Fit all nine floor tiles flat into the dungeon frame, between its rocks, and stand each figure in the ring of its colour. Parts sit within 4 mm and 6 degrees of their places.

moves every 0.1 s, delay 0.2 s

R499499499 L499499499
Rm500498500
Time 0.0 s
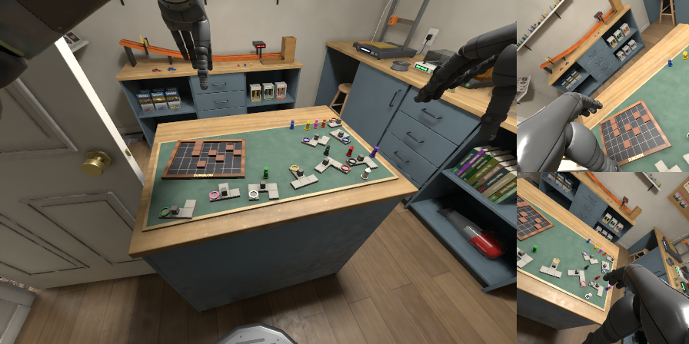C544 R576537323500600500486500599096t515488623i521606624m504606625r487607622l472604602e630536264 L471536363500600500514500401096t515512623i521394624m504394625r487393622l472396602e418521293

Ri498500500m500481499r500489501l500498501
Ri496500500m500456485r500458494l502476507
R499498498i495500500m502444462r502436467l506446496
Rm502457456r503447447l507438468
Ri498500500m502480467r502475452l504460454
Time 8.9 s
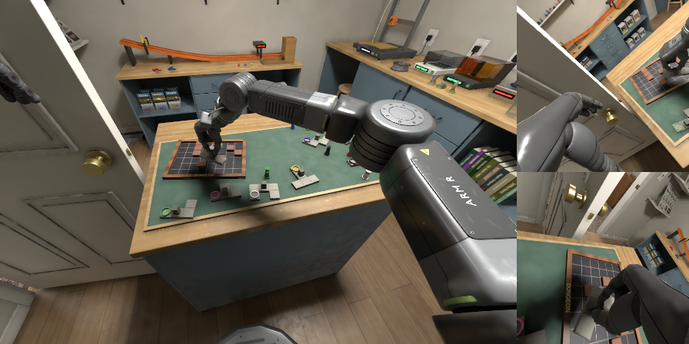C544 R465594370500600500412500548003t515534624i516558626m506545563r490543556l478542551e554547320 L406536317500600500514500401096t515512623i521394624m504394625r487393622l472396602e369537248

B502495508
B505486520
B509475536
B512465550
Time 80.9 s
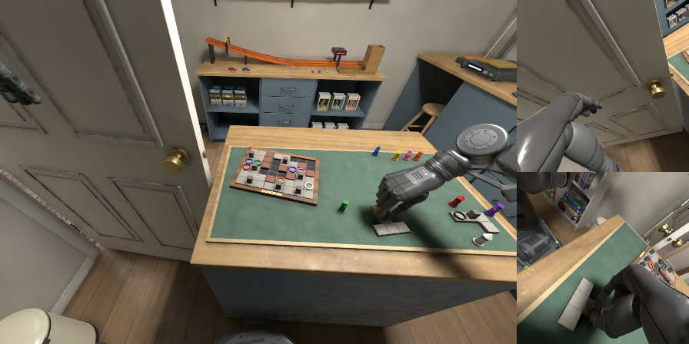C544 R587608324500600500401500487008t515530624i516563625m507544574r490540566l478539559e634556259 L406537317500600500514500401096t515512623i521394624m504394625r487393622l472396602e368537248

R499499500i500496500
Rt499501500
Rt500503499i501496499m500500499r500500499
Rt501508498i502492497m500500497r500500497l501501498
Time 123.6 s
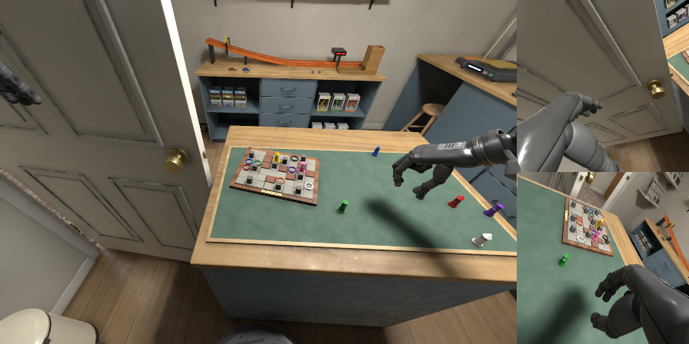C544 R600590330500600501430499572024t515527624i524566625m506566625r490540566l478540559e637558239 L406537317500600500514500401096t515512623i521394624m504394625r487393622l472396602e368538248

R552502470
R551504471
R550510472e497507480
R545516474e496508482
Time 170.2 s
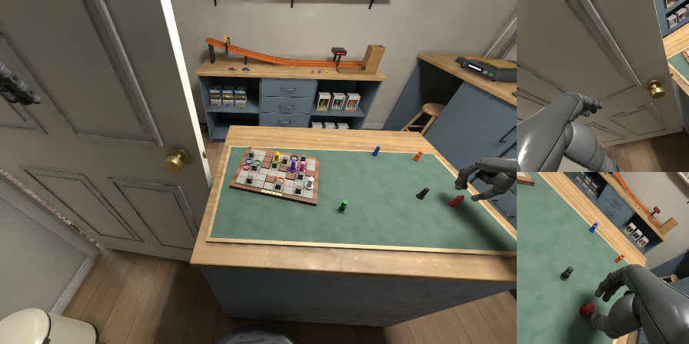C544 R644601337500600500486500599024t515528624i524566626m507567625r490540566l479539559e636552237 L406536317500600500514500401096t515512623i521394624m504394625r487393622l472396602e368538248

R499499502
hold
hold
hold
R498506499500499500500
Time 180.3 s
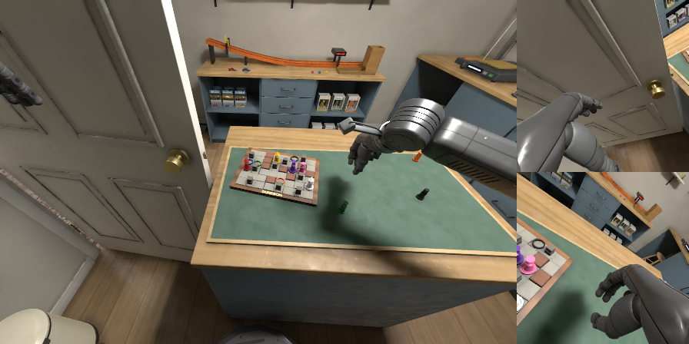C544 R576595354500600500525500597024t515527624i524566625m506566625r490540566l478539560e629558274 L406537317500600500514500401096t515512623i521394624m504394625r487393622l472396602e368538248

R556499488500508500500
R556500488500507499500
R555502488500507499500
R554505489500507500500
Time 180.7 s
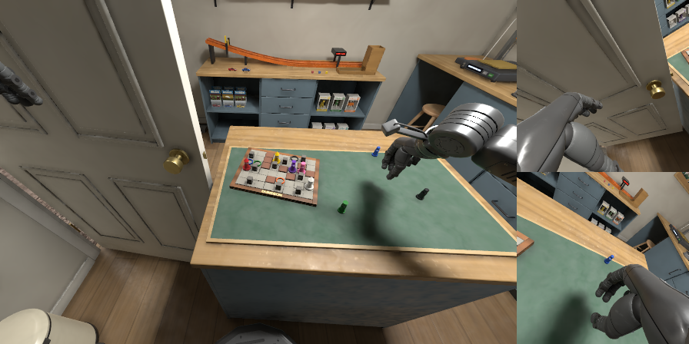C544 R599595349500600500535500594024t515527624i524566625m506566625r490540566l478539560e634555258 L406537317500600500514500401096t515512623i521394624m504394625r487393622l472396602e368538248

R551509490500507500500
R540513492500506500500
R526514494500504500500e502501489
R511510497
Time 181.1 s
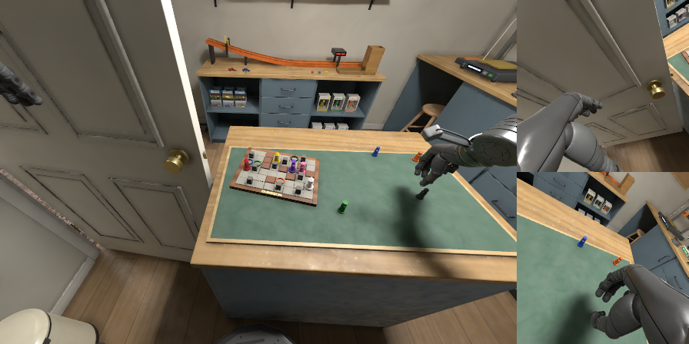C544 R620598345500600500544500590024t515527624i524566625m506566625r490540566l478539560e636553247 L406537317500600500514500401096t515512623i521394624m504394625r487393622l472396602e368538248

hold
hold
hold
hold
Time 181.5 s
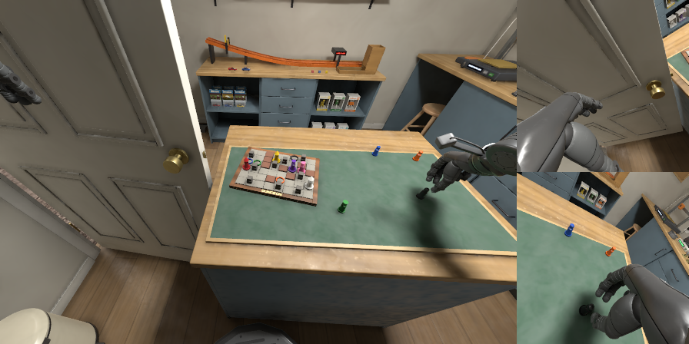C544 R625601344500600500546500589024t515527624i524566625m506566625r490540566l478539560e636553246 L406536317500600500514500401096t515512623i521394624m504394625r487393622l472396602e368538248

hold
R498499501
R497499501
hold
hold
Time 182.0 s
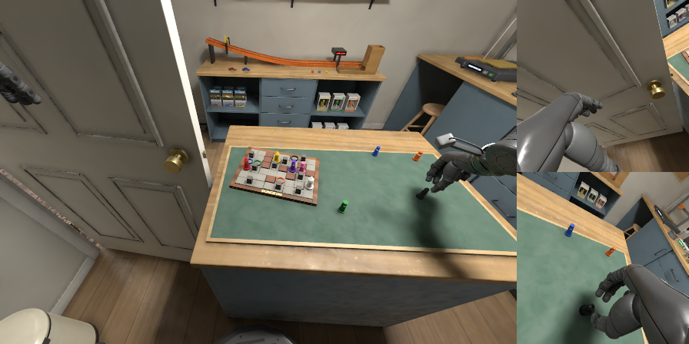C544 R624601344500600500546500589024t515527624i524566625m506566625r490540566l478539560e636553246 L406537317500600500514500401096t515512623i521394624m504394625r487393622l472396602e368538248

hold
R499506500
R499513500500499499500
R499518500
R500518500t500503500i500498500m500497500
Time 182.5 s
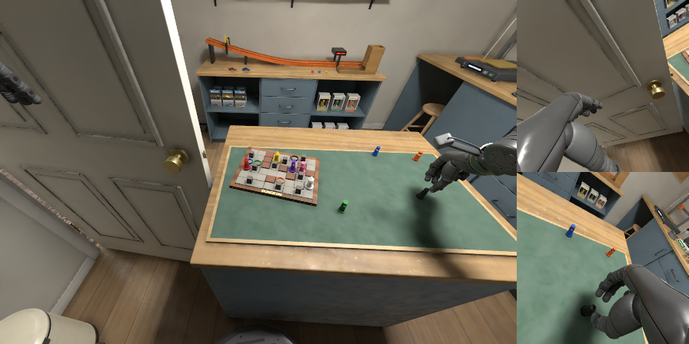C544 R624602344500600500546500589024t515527624i524566625m506566625r490540566l478539560e636553246 L406537317500600500514500401096t515512623i521394624m504394625r487393622l472396602e368538248

R500514500t500505500i500496500m500495500
R500509500i500496500
Rt500504500i500496500m500495500
Rt500504500i500496500m500495500
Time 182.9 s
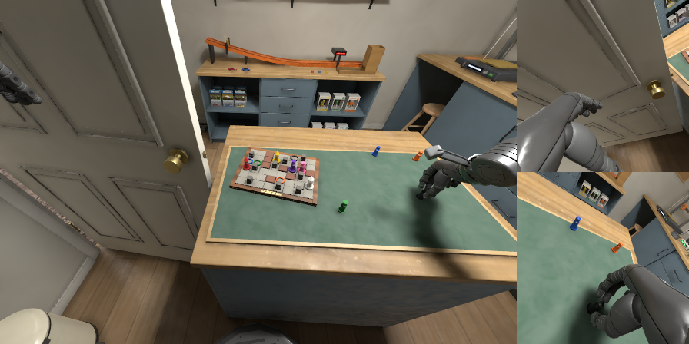C544 R624609344501600500545500589018t515530624i524564625m506563625r490540566l478539560e636554247 L406537317500600500514500401096t515512623i521394624m504394625r487393622l472396602e368538248

Rt500504500i500496500m500495500
Rt500504500i500496500m500495500
Rt500502500i500495500m500497500
Rt500499500i500495500m500500499
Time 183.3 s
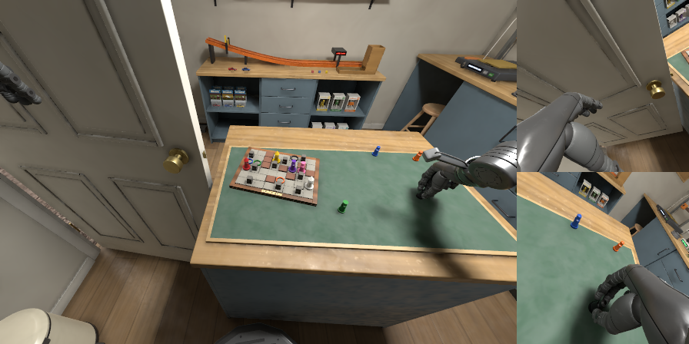C544 R624610344501600500545500589009t515534624i524559625m506558626r490540566l478539560e636554247 L406537317500600500514500401096t515512623i521394624m504394625r487393622l472396602e368538248

Rt500502499i500499500m500498499
Rt501508498i499499499m500496498r500500499l501500499
Rt501513496i499498498m499494498r500500497l501501497
R498493500t501511497
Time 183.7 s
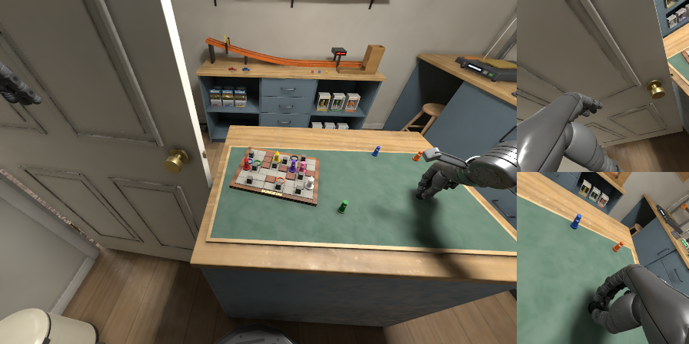C544 R624610344501600500545500589008t515533625i524557626m507557625r490540566l478539560e636554247 L406537317500600500514500401096t515512623i521394624m504394625r487393622l472396602e368538248

R494481502500499500500i499496498r500500497
R484470507500496500500r500500497l501500498
R471467512500492500500i499495498l501500498
R459472517500489500500r500500497l500500498
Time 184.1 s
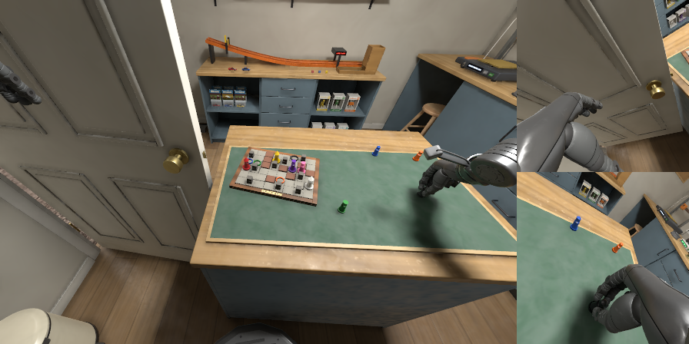C544 R623605345500600500545500590005t515536624i524558625m506555625r490540562l479540557e636554248 L406537317500600500514500401096t515512623i521394624m504394625r487393622l472396602e368538248

R453480521500488500500i499495499r500501497l500500498
R449488522500487500500
R448493523500486500500r500501497l500501498
R448497522500486500500
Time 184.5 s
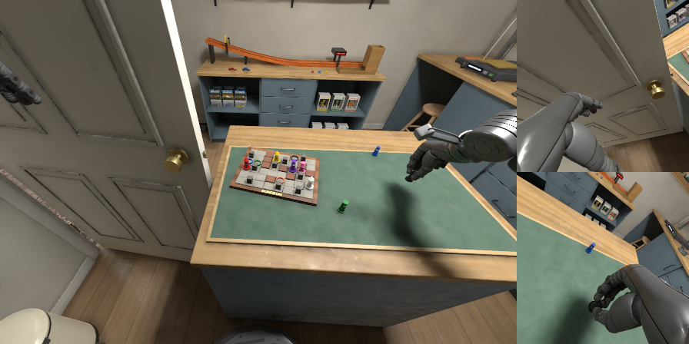C544 R607595352500600500531500595005t515536624i524558625m506555625r490541559l479540554e634556260 L406537317500600500514500401096t515512623i521394624m504394625r487393622l472396602e368538248

R448498522500486500500e485503539
R448499522500487500500t500509497r500501499l500501498e484502537
R448499522500486501500
R449500522500486501500
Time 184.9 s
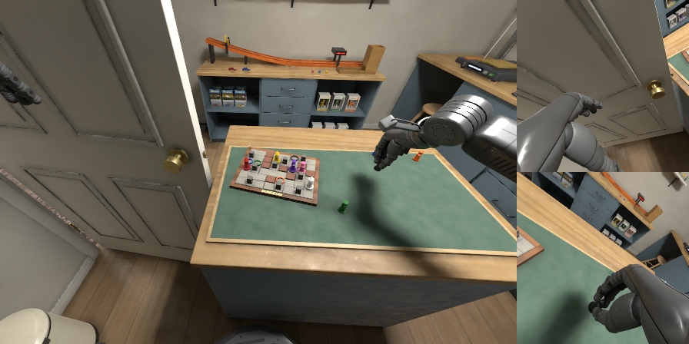C544 R586594361501600500512500599005t515536624i524558625m506555625r490541557l478541552e628557275 L406537317500600500514500401096t515512623i521394624m504394625r487393622l472396602e368538248

R449499522501487500500r500501499
R448499522501487500500
R448498522501486500500
R449499521500486500500e470500533
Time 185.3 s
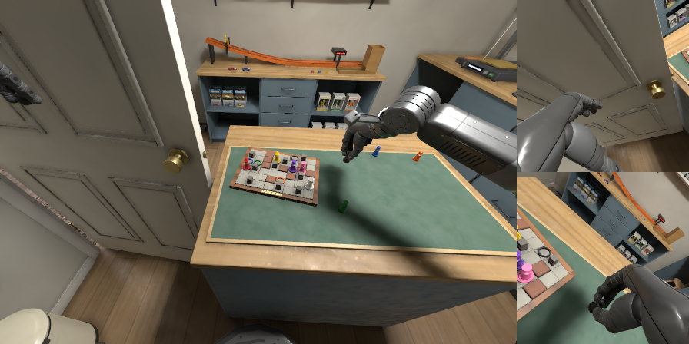C544 R565595370500600500493500600005t515536624i524558625m506555625r490542556l478541551e619559290 L406537317500600500514500401096t515512623i521394624m504394625r487393622l472396602e368538248

R448501521500486500500e467499532
R452505520500488500500
R457510518501489501500
R470516512501492501500t500510497i499494498m500495498
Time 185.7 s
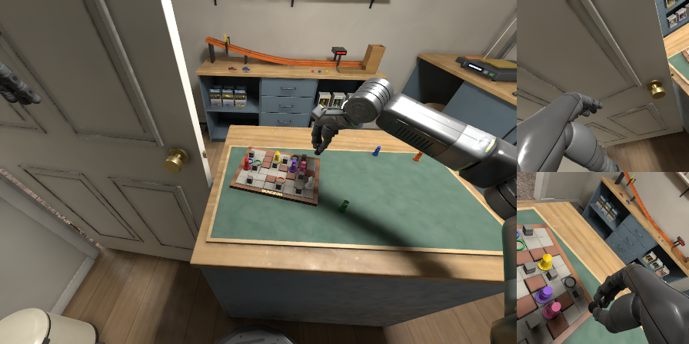C544 R544595379501600500474501596005t515536624i524558625m506555625r490543556l478541551e606559303 L406537317500600500514500401096t515512623i521394624m504394625r487393622l472396602e368538248

R484517506501495500500t500511497
R495514502t500512496m500494497
hold
hold
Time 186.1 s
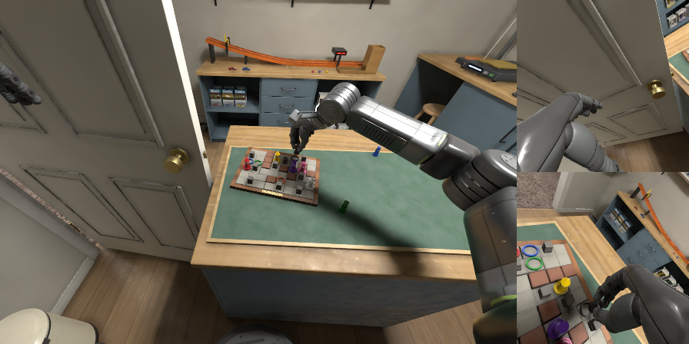C544 R533601383501600500464500593005t515536624i524557625m506555625r490543556l478541551e600563307 L406537317500600500514500401096t515512623i521394624m504394625r487393622l472396602e368538248

R501499499i498493497
hold
hold
hold
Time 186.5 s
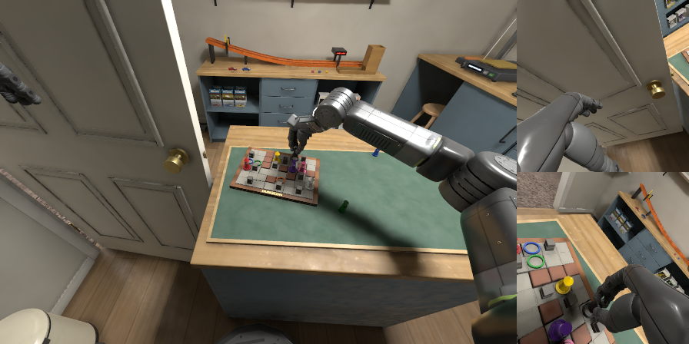C544 R533603384501600500464500593005t515536624i524557625m506555625r490543556l478541551e599563307 L406537317500600500514500401096t515512623i521394624m504394625r487393622l472396602e368538248

R502499498
hold
R502498498
hold
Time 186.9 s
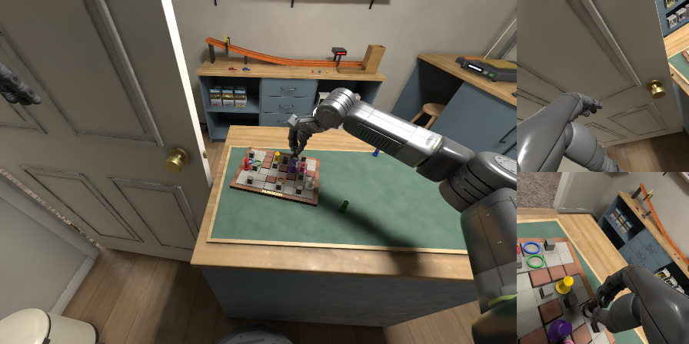C544 R534603383501600500464500593005t514536624i523557625m506555625r490543556l478541551e600563307 L406537317500600500514500401096t515512623i521394624m504394625r487393622l472396602e368538248

hold
hold
R500501499
R500504499
R500505498
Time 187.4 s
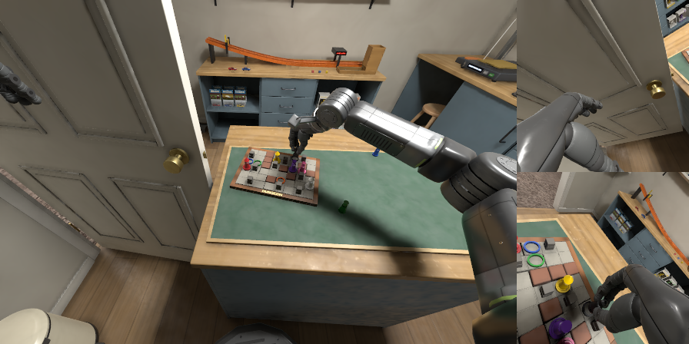C544 R534603383500600500464500593005t514536624i523557625m506555625r490543556l478541551e600563307 L406537317500600500514500401096t515512623i521394624m504394625r487393622l472396602e368538248

R500504498
R500504499
R501506499
hold
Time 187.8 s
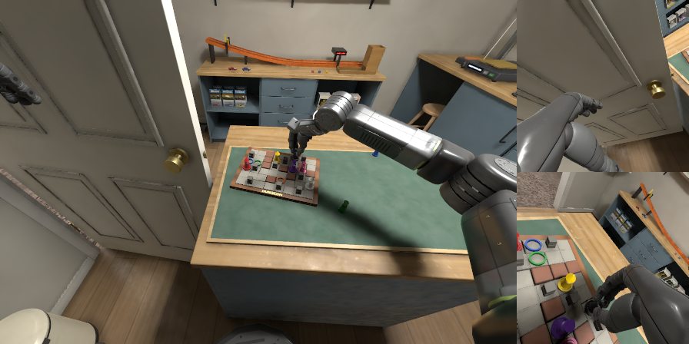C544 R534605383500600500464500593005t514536624i523557625m506555625r490543556l478541551e600564307 L406537317500600500514500401096t515512623i521394624m504394625r487393622l472396602e368538248

R501501499
hold
hold
R501499500500501500500t500506498i499497499m500497498
R501498500t500501500i500499500m500499500
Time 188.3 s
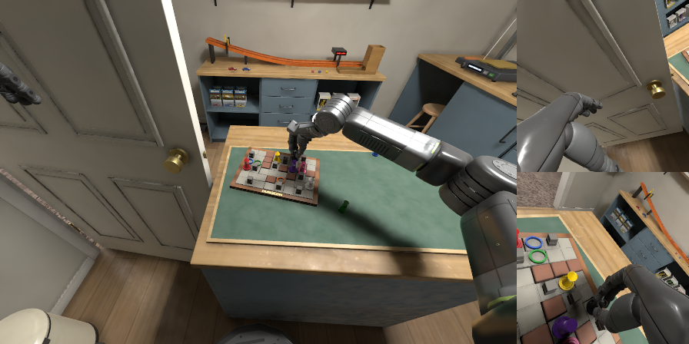C544 R534606383500600500464500593005t514536624i523557625m506555625r490543556l478541551e600565306 L406537317500600500514500401096t515512623i521394624m504394625r487393622l472396602e368538248

Rt500499500i500501500m500501500
R500498499t500499500i500502500m500502500
R500497499t500498500i500503500m500503500
R500494499t500498500i500503500m500503500
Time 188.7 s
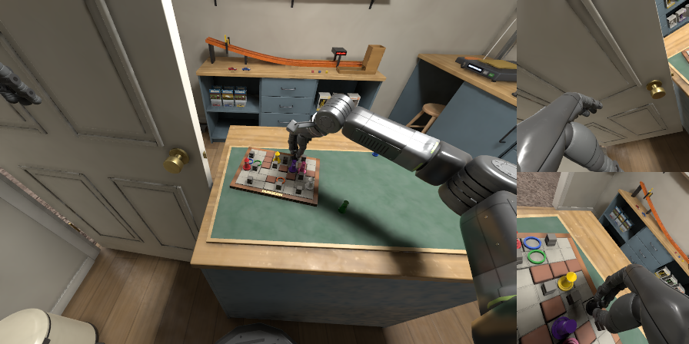C544 R534606383501600500465500594008t514534624i524558625m506556625r490543556l478541551e600565307 L406537317500600500514500401096t515512623i521394624m504394625r487393622l472396602e368538248

R501486499t500493500i500508500m500510500r500500503l500499503
R501479499t501494500i500506500m500508500r500499504
R501476499r500498507l501498506
R502479499l501499503
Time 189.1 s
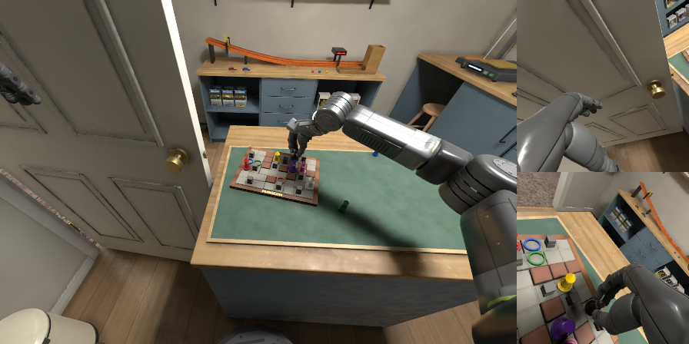C544 R534603383501600500465500594018t514530624i524564625m506563625r490543557l478541552e600563307 L406537317500600500514500401096t515512623i521394624m504394625r487393622l472396602e368538248

R513485501500501501500r500500504e506491497
R526492503500503500500r500500502l500500502
R542496505500504500500r500500502
R552496506500504500500
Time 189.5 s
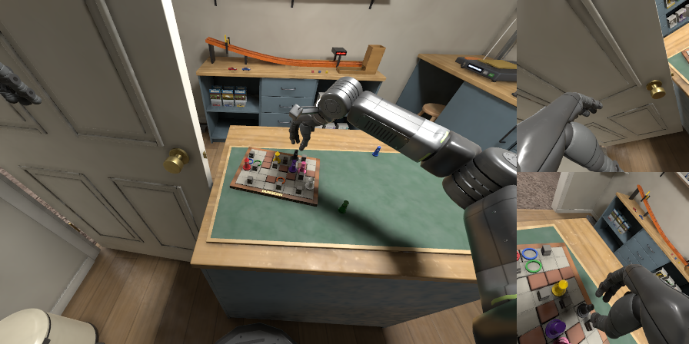C544 R537596383500600500466500594024t515527624i524566625m506566625r490541563l479539556e602560306 L406537317500600500514500401096t515512623i521394624m504394625r487393622l472396602e368538248

R558497507500504501500r500500502l500500502
R558498507500504500500r500499501
R557499507500504500500
R557499507500505500500l501500501e514497487
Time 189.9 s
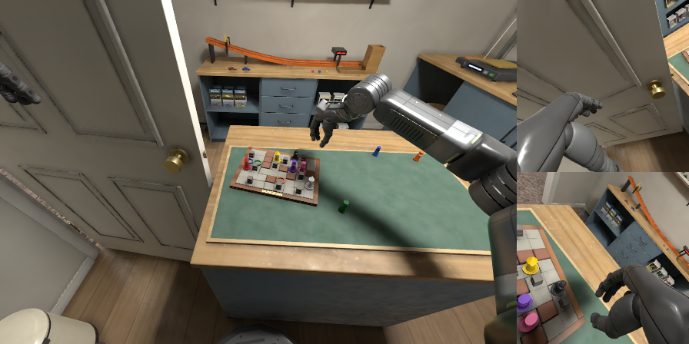C544 R557595386500600500471500596024t515527624i524566625m506566625r490541565l478539558e610560299 L406537317500600500514500401096t515512623i521394624m504394625r487393622l472396602e368538248

R556499507500505500500e512496488
R557498508500504500500e509497490
R557501507500504500500e507499493
R557503507500504500500
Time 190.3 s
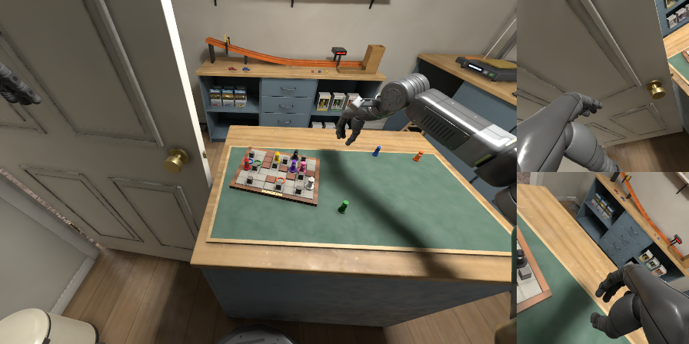C544 R580595390500600500477500597024t515527624i524566625m506566625r490540566l479539560e615559294 L406537317500600500514500401096t515512623i521394624m504394625r487393622l472396602e368538248

R556505507500505500500
R552508507500504500500
R539512504500503500500
R525514502501502499500
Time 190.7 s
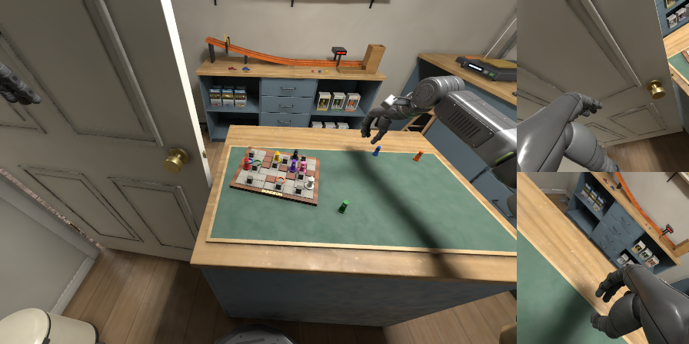C544 R602596393499600499483500599024t515527624i524566625m506566625r490540566l479539560e616559293 L406536317500600500514500401096t515512623i521394624m504394625r487393622l472396602e368538248

R511508501
R504503500
hold
hold
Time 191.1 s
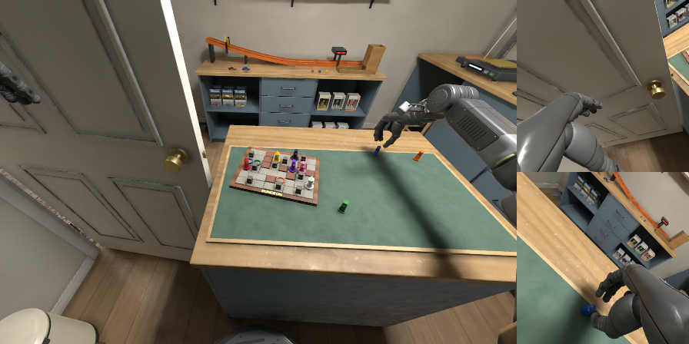C544 R612601394500600500485500599024t515527624i524566625m506566625r490540566l479539560e615561293 L406536317500600500514500401096t515512623i521394624m504394625r487393622l472396602e368538248

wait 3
R499498499
hold
hold
R499498499
hold
hold
R499505498
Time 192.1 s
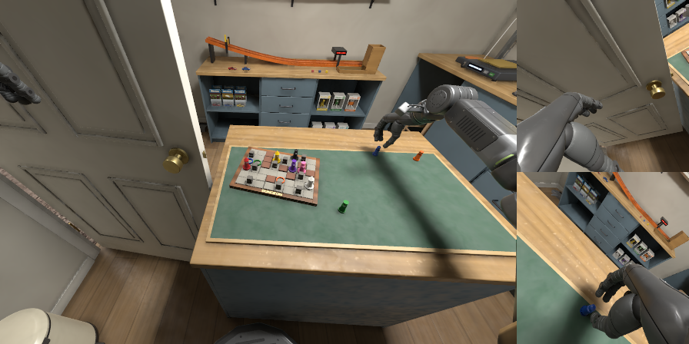C544 R612601394500600500485500599024t515527624i524566625m506566625r490540566l479539560e615561293 L406536317500600500514500401096t515512623i521394624m504394625r487393622l472396602e368538248

R499512498500499500500
R500517498
R500516499t500503500i500498500m500498500
R499513499t500505500i500496500m500495500
R499508499t500505500
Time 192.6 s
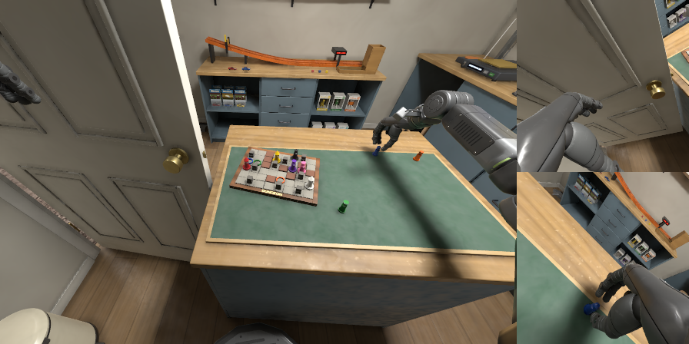C544 R611606394500600500485500599024t515527624i524566625m506566625r490540566l479539560e616563293 L406536317500600500514500401096t515512623i521394624m504394625r487393622l472396602e368538248

Rt500505500i500496500m500495500
Rt500504500i500496500m500495500
R500499499t500504500i500496500m500495500
Rt500504500i500496500m500495500
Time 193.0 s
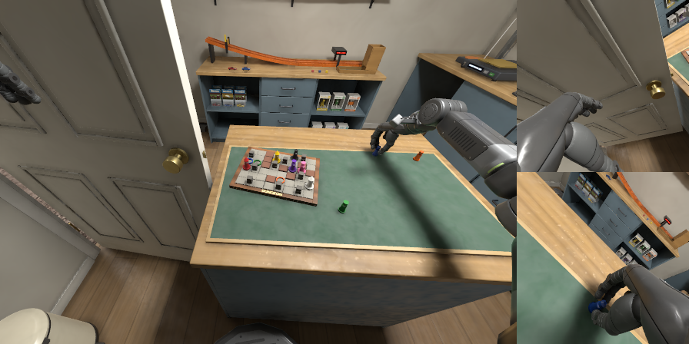C544 R611609394500600500485500599013t515533624i524562625m506561625r490540566l479539560e616564293 L406536317500600500514500401096t515512623i521394624m504394625r487393622l472396602e368538248

Rt500501500i500495500m500495500
Rt499500500i500495500m501500500
Rt500504499i500499500m500498499
Rt500510497i499499499m500497498r500500499l500500499
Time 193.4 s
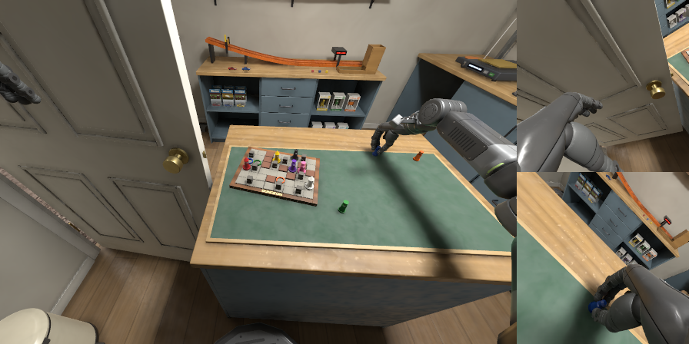C544 R611609394500600500485500599008t515534625i524557626m506556626r490540566l479539560e615564293 L406536317500600500514500401096t515512623i521394624m504394625r487393622l472396602e368538248

Rt501515495i499497498m500494497r500500497l500500497
Rt501511497m500495498
R499496499t501509497r500500497
R497485499500499500500r500500497l501501498
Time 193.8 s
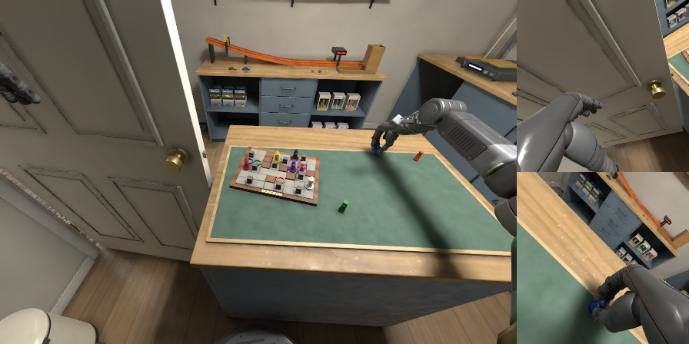C544 R611609394500600500485500599006t515536624i524557625m506557626r490540564l479539558e616564293 L406537317500600500514500401096t515512623i521394624m504394625r487393622l472396602e368538248

R493472498500498500500m499494497l501501498
R481463497500495500500r500500497l501501498e500485501
R468462495500492500500r500500497l500500498
R456467493500489500500
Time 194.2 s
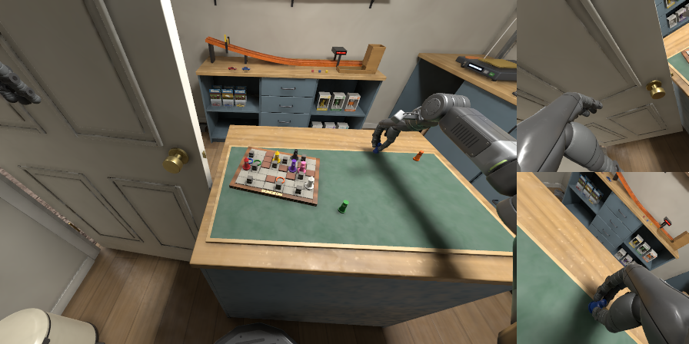C544 R609603394500600500483500599006t516536624i524557625m506556625r491540561l479540555e616561293 L406536317500600500514500401096t515512623i521394624m504394625r487393622l472396602e368538248

R449477492500487500500m500495498r499501498l500500498
R445486492500486500500
R444492492500486500500
R444496492500486501500r500501499l500501498e491498510
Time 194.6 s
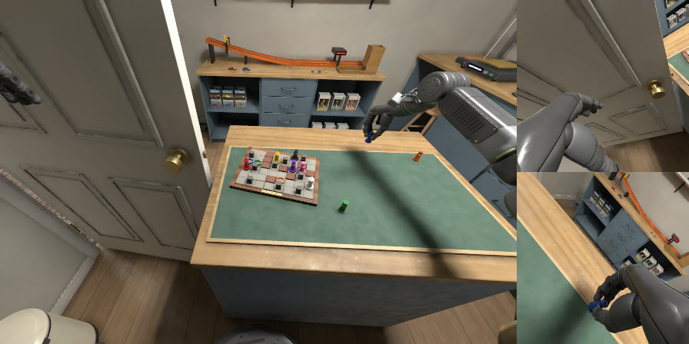C544 R592592392500600500468500595005t516536624i524557625m506556625r490540558l479540553e614559295 L406537317500600500514500401096t515512623i521394624m504394625r487393622l472396602e368538248

R444498491500486501500
R445498491500486500500
R444499491500485500500r500501499
R444498492500485501500
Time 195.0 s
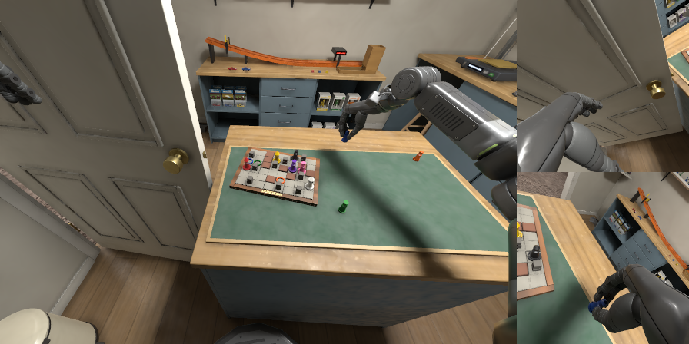C544 R569590389500600500450500587006t516536624i524557625m506556625r490541557l478541551e610559299 L406537317500600500514500401096t515512623i521394624m504394625r487393622l472396602e368538248

R445499492500486501500
R444499492500486500500r499501499e478498517
R444499492500486500500
R444498492500486500500
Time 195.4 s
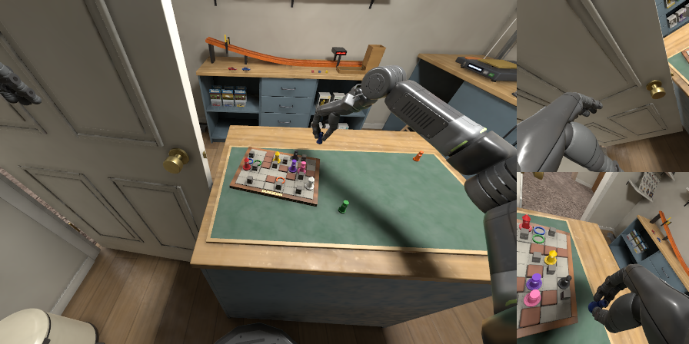C544 R547590386500600500434500575006t516536624i524557625m506556625r490542556l478541551e603560305 L406537317500600500514500401096t515512623i521394624m504394625r487393622l472396602e368538248

R445499491500486501500
R445500491500486501500
R445501492500486500500
R445504492500486500500
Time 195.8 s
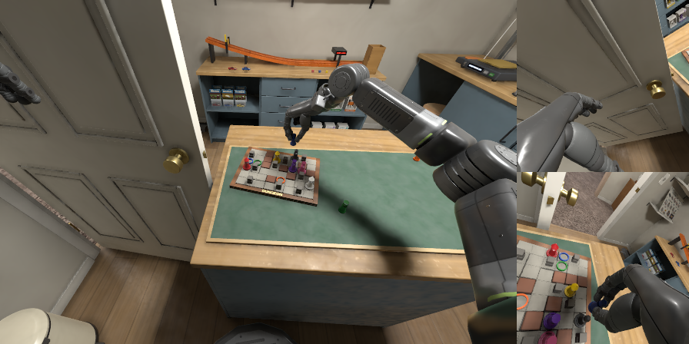C544 R524590382500600500420500560006t516536624i524557625m506556625r489542556l478541551e591560312 L406537317500600500514500401096t515512623i521394624m504394625r487393622l472396602e368538248

R447508492500486500500e463501513
R453515492500488501500
R462519494501490501500
R476522496501494500500
